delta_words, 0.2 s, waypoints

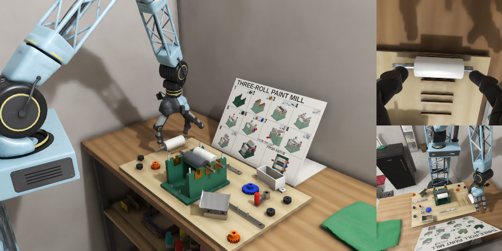R -97 642 1370, -8 99 10, 79 0 62, 104, tips 0 -65 176, 30 125 157, 0 62 178, -30 123 159. Base. Camera 720, -2 41 91, 100 6 0

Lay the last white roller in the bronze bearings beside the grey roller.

R left 1 down 9 tipaway 0 open 1t500500501i500500500r500502498 B500500500
